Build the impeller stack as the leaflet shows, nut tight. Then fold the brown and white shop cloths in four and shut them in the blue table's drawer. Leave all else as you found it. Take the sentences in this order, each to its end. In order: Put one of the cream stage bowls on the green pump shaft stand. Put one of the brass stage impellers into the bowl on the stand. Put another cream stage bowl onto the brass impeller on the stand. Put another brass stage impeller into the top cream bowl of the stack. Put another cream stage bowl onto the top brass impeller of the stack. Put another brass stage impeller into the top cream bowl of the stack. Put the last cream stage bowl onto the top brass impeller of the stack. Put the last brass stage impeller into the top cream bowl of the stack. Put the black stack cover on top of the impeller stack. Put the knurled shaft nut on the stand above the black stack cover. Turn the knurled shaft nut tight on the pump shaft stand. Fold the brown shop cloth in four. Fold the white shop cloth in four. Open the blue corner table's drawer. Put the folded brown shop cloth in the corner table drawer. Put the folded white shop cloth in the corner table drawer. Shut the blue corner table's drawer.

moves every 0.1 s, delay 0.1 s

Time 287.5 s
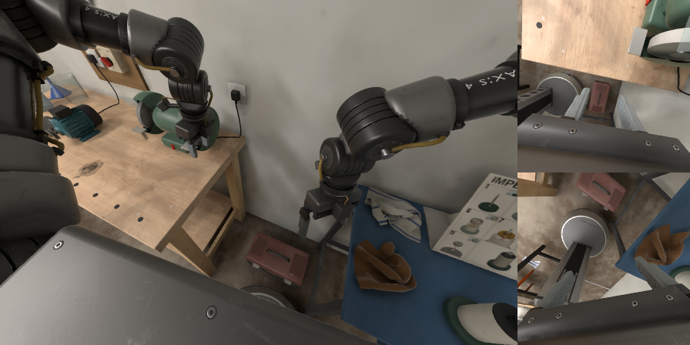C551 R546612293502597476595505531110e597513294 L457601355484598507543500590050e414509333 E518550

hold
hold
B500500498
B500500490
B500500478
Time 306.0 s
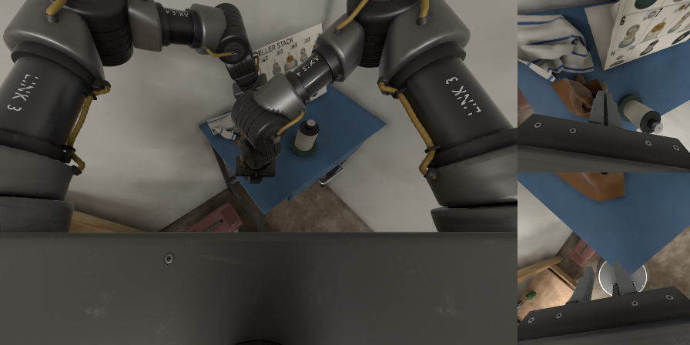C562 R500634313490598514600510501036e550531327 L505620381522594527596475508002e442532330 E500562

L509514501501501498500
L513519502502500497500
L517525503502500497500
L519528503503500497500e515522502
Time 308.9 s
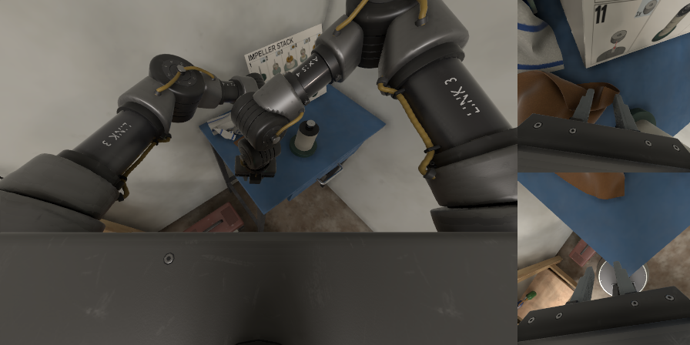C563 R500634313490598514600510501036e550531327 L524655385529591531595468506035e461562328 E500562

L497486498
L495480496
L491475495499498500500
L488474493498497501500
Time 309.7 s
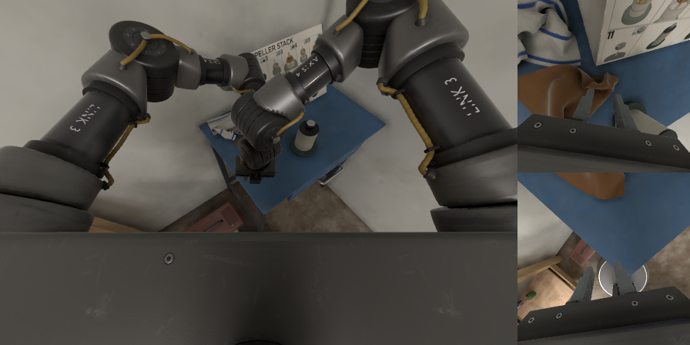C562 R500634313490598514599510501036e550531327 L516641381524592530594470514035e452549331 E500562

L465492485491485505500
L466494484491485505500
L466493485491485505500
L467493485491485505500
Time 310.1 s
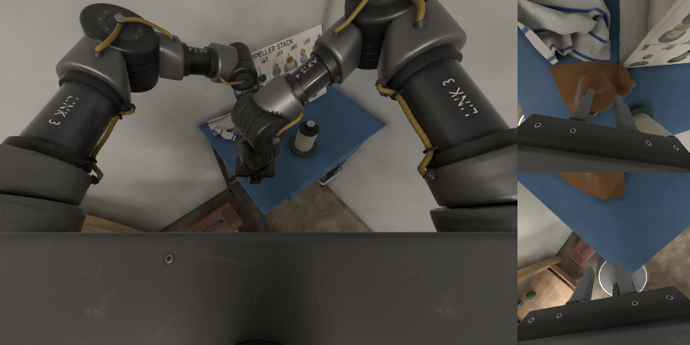C562 R500635313490598514600510501036e550532328 L503638375514596524591478536035e445545332 E500562

L470493486492487505500
L475494488493489504500
L482496492495492503500
L489498495496495502500
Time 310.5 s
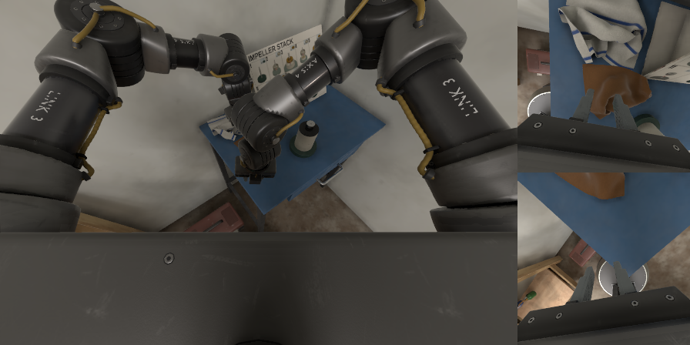C562 R500635313490598514600510501036e550532328 L491636370504599515584488554035e440542332 E500562

L494499497498497501500
hold
hold
hold
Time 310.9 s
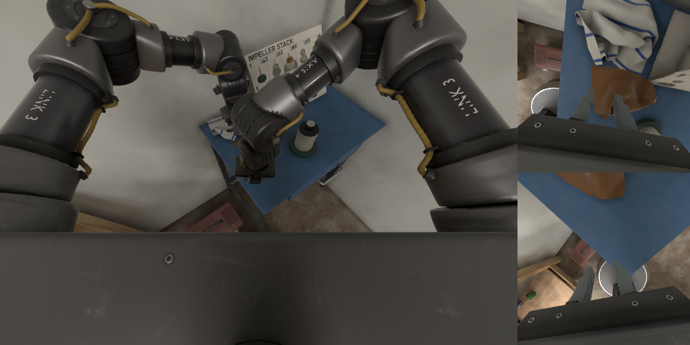C563 R500635313490598514600510501036e550532327 L488635369502599512581491558035e438541332 E500562

R502500503501498500500 L500503501
R505500506501495500500 L498507502499498500500
R508500512501492499500 L496513504497496501500
R511499517501488498500 L494518507495494501500
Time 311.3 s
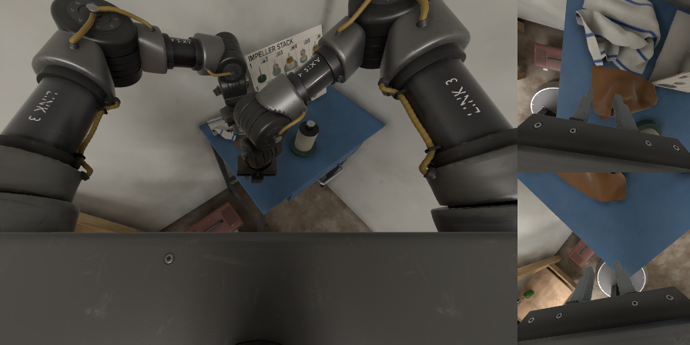C562 R501635314490598515599510505036e552532328 L487637369502599511580492560035e439542332 E500562

R515499523501485498500 L492524508494492501500
R517500526502483497500 L492527509494491500500
R517502527503482497500e522496501 L493528507495492500500
R515503526503482498500 L494527506496494500500
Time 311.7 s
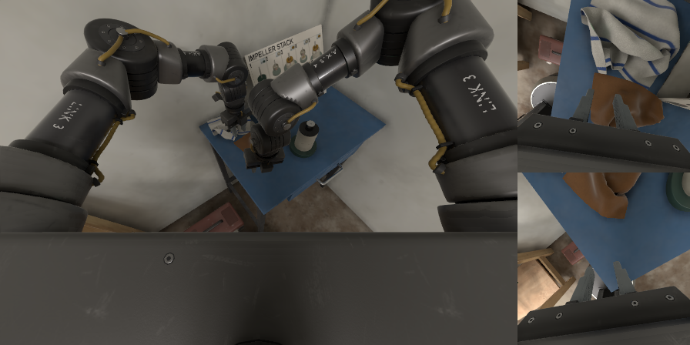C563 R507635323490598515596506526036e560531329 L484646372500600503573498568035e443550332 E500562

R512503523503483499500 L495524504498496500500
R510504520503485499500 L497522503
R507505516503487499500 L499520500500499500500
R505505512503490499500 L500516500
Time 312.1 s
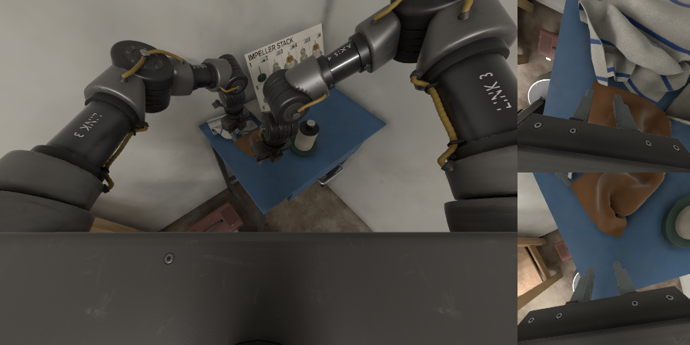C563 R512636333488598516587502549036e568531329 L482656374500600500570500572035e448559331 E500562

R502504508502492499500 L500511500
R501503505501494499500 L500508500
R501502503501496499500 L500505500
L500504500
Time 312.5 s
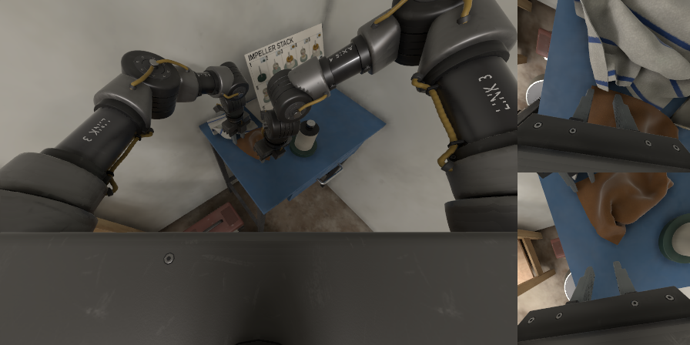C563 R513637336488598517582500557036e569532329 L483660374500600500569500572035e449562331 E500562

R500500500500499500500
hold
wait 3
L500501499
L500503499
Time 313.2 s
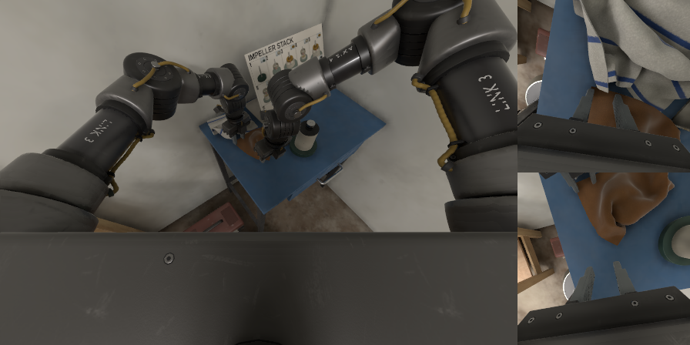C563 R513637336488598517582500558036e569532329 L483660374500600500569500572035e449562331 E500562

L500503500
L500503500
L500503500
hold
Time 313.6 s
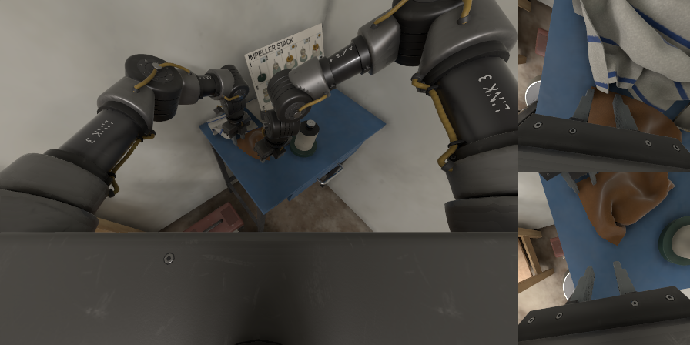C562 R513637336488598517582500558036e569532330 L483661374500600500569500572035e449563330 E500562

hold
hold
L500503500500500500495
hold
hold
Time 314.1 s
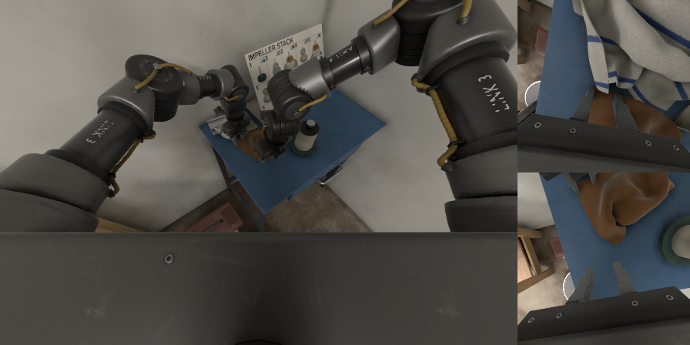C562 R513637336488598517582500558036e569532330 L483661374500600500569500572035e449563331 E500562

L500503500500500500504
L500503500500500500504
L500503500499500500504
L500503500499500500504
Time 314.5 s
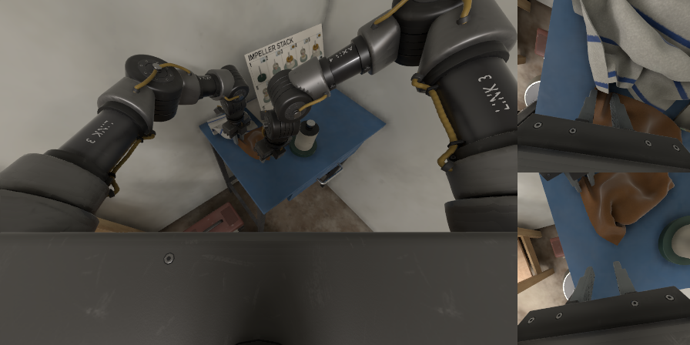C562 R513637336488598517582500558036e569532330 L483661374500600500569500572023e449563331 E500562

L500503499500500500504
L499503499500500500504
L499503499500500500504
L499502500500500500504
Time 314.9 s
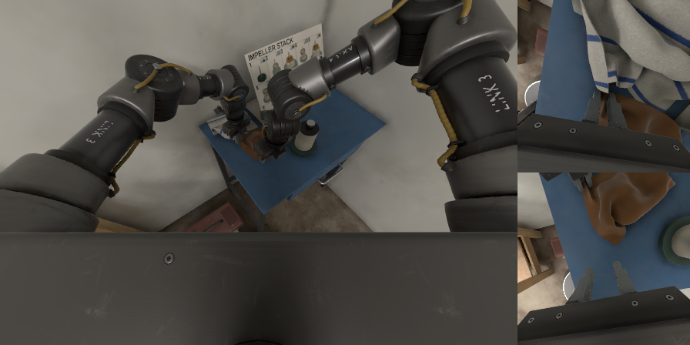C562 R513637336488598517582500558036e569532330 L483661374500600500569500572012e449563331 E500562

L499503500500500501504
L500503500500500501504
L500503500500500500504
L499503499499500500504
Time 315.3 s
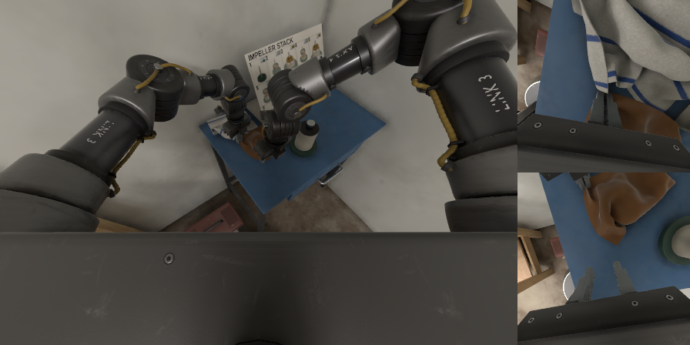C562 R513637336488598517582500558036e569532330 L483661374499600501570500572003e450563331 E500562

hold
hold
hold
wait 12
R500501502500498500500
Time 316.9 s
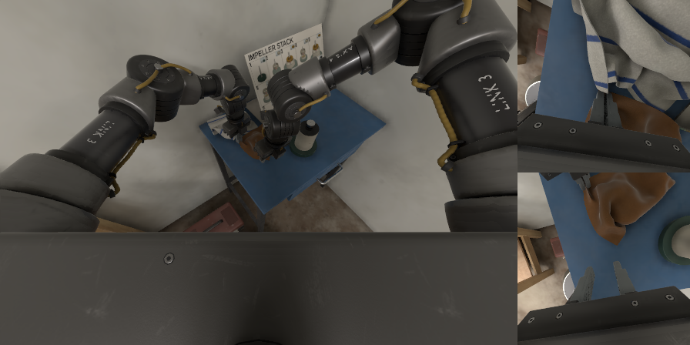C562 R513637336488598517582500558036e569532330 L483661374500600500570500572002e450563331 E500562

R500502503501496500500
R500504506501492501500
R500505508501489501500
R501506511500486501500
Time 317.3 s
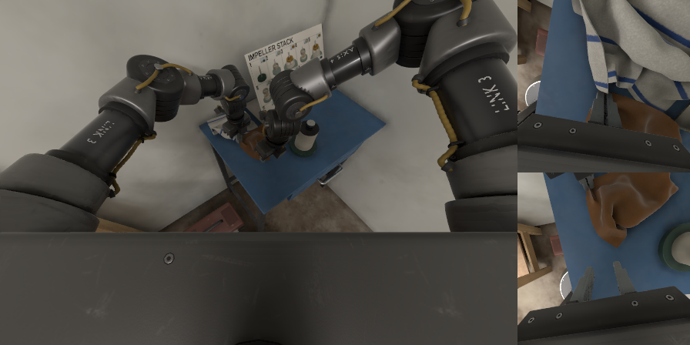C562 R513638337486597517577500564036e570532330 L483661374500600500570500572002e450563331 E500562

R501507512501483502500
R501508513501482502500
R501508513501481502500
R501508513501481502500
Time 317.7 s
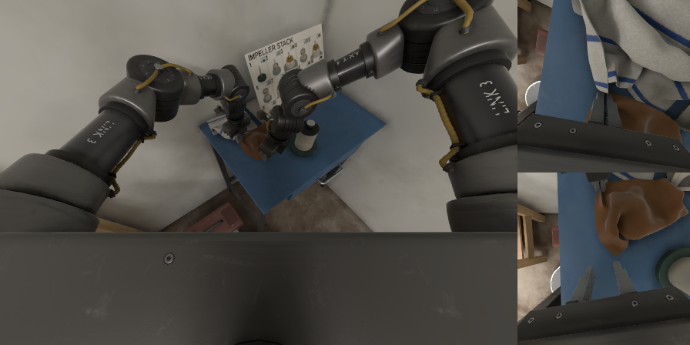C562 R513641342480597514560500580036e575535330 L483661374500600500570500572002e450563331 E500562

R501508512501482502500e513514501
R502507513501482502500e511515501
R502507513501482502500
R501509512501483502500
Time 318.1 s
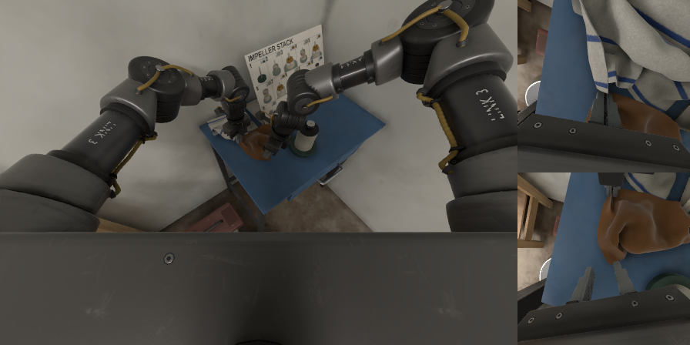C562 R514645347475596510538501593036e579541330 L483662374500600500569500572002e450564330 E500562

R500510511501484501500
R498512511501487501500
R498515509501491501500
R497518507e497518501
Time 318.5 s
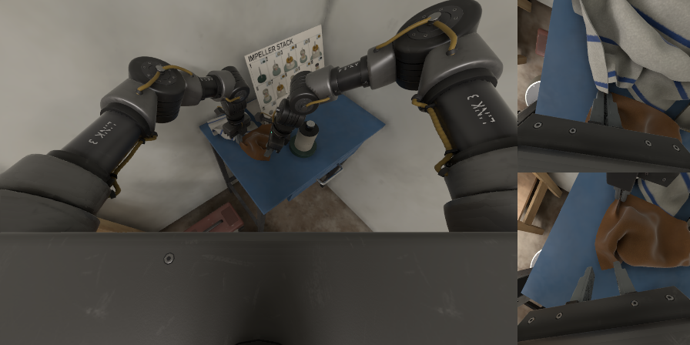C562 R514649351472596505518500598036e580544331 L483662374500600500570500572002e450564330 E500562

R496519506500498500500e498523501 Le499503500
R496518504
R497515503
R498512501
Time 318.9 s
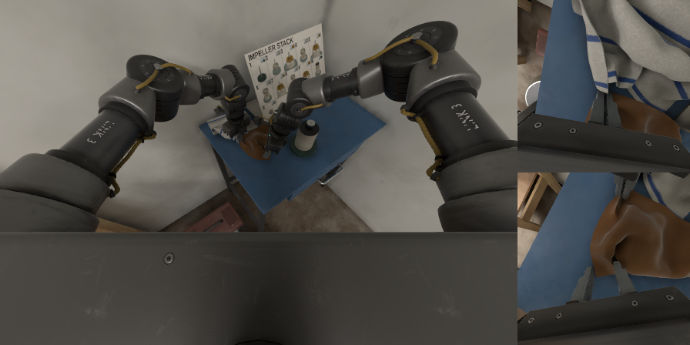C562 R513656353471596505515500599035e578551331 L483661374500600500570500572002e450563330 E500562

R499509501
R500506501
R500504501
hold
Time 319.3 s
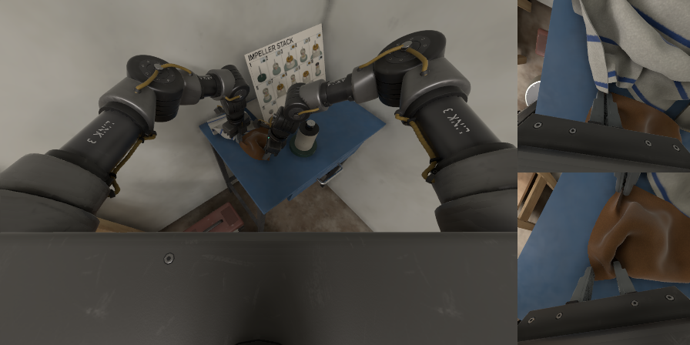C562 R512659354471596505515500599035e577554331 L483661374500600500570500572002e450563331 E500562

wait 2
R500501500
hold
R500502500
R499502500
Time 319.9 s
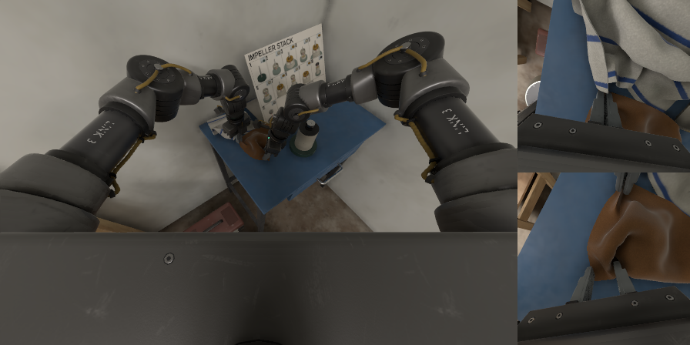C562 R512660354471596505515500599035e577554331 L483661374500600500570500572002e450563331 E500562

R499502500
R499502501
hold
hold
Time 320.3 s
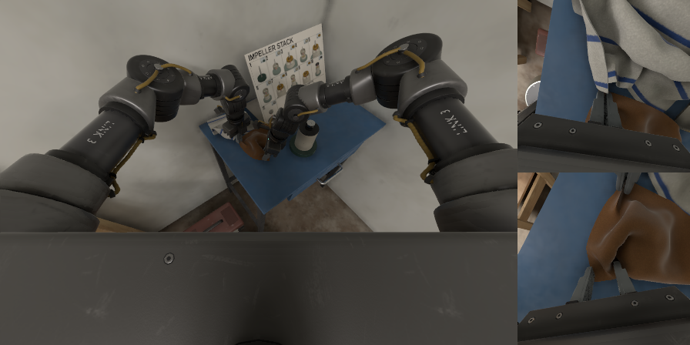C562 R512660354471596505515500599035e577555331 L483661374500600500570500572002e450563331 E500562

R500501500
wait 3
R500500500500500500495
R499501501
R499502501
R499503500500500500495
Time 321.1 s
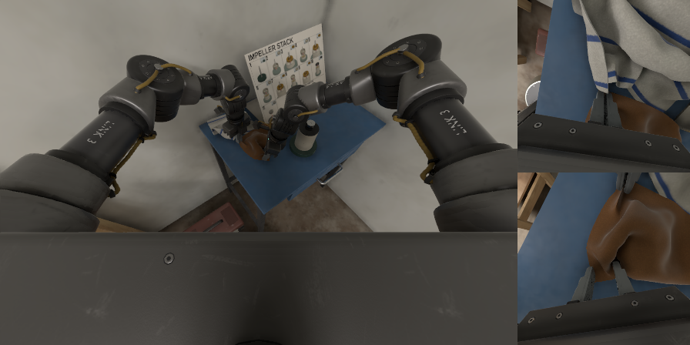C562 R512661354471596505515500599031e576555331 L483661374500600500570500572002e450563331 E500562

R499503500
R499503500500500500495
hold
R500503500500500500495
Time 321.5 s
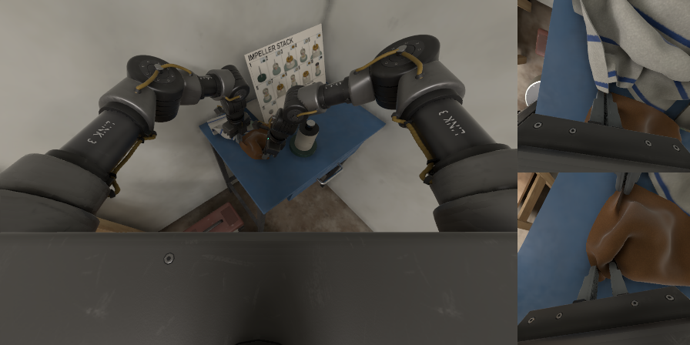C562 R512661354471596505515499599021e576556331 L483662374500600500570500572002e450563331 E500562

hold
R500504500500500500495
hold
R500503500500500500496
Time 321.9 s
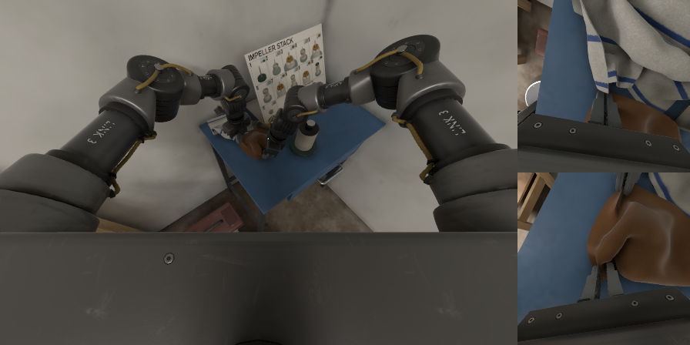C562 R512661354471596505515499599013e576556331 L483661374500600500570500572002e450563331 E500562

hold
R501503499499500500497
hold
R500504499499500500497
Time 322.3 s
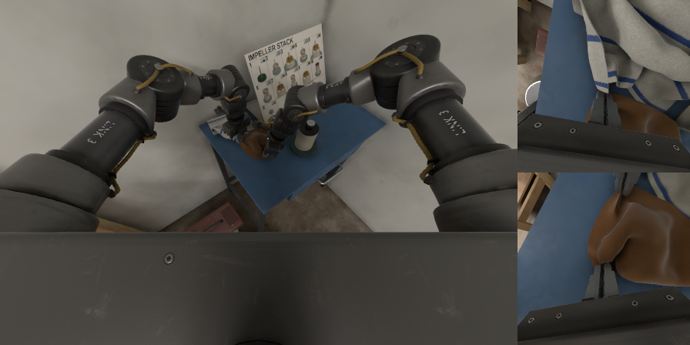C562 R512661354471595506516499599004e577556331 L483661374500600500570500572002e450563331 E500562

hold
hold
R500503499500500499504
hold
